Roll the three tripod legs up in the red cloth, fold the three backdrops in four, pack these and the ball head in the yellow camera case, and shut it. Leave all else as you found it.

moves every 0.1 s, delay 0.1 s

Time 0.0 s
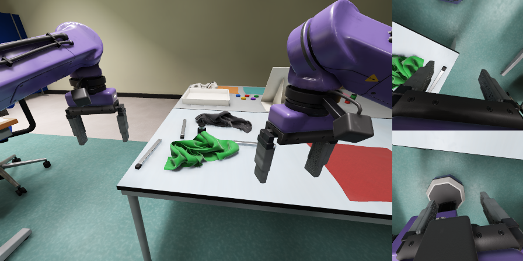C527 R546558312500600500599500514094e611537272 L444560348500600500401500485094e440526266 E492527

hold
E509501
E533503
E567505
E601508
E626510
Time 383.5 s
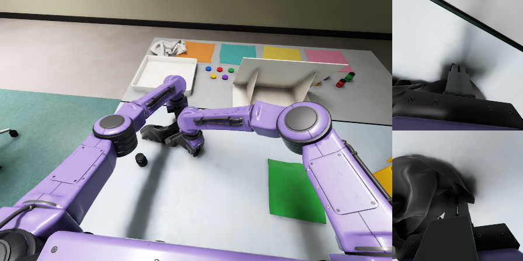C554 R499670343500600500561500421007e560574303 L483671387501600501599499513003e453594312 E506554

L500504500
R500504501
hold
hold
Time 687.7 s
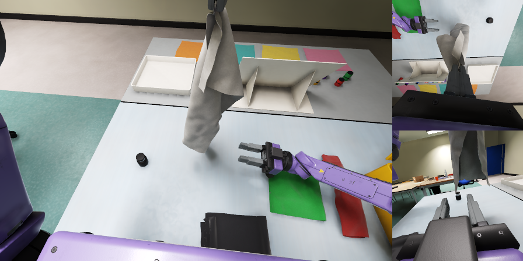C554 R541631320402488517517500599039e633591252 L513529331501598518405496532003e448515285 E506554

R499501499500499500500 L500500504500507501500
hold
R500500500 L499499502500503501500
hold
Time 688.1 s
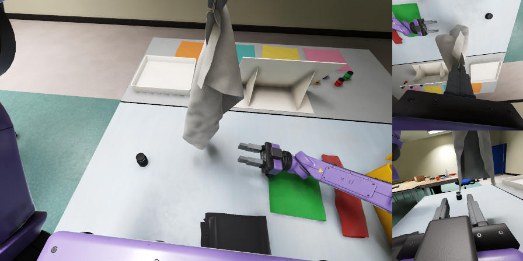C554 R540631320402488516516500599039e632592252 L513529333502598517409494541003e449516286 E506554

L500499501500501500500
L500500500
hold
hold
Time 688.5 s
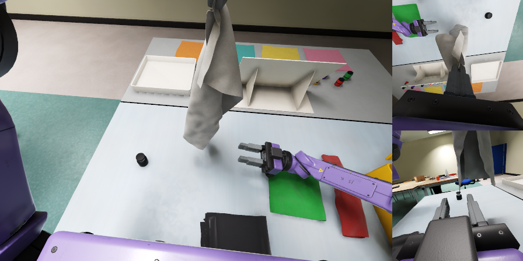C554 R540631320402488516516500599039e632592252 L513529333502598517409494542003e449516286 E506554

hold
hold
hold
hold
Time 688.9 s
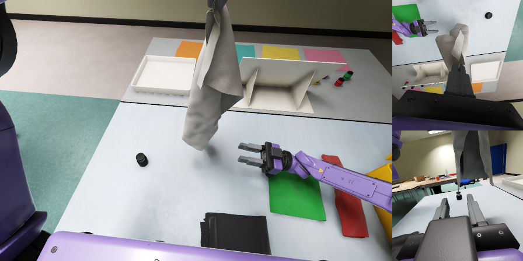C554 R540631320402488516516500599039e632592252 L513529333502598517409494542003e449516286 E506554

hold
hold
hold
hold
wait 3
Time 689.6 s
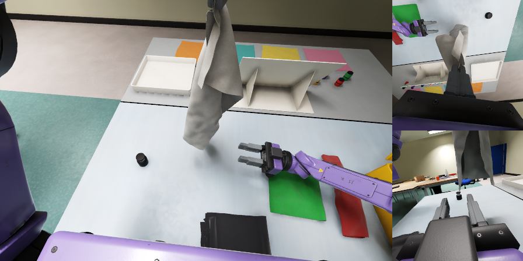C554 R540631320402488516516500599039e632592252 L513529333502598517409494542003e449516286 E506554

hold
hold
hold
hold
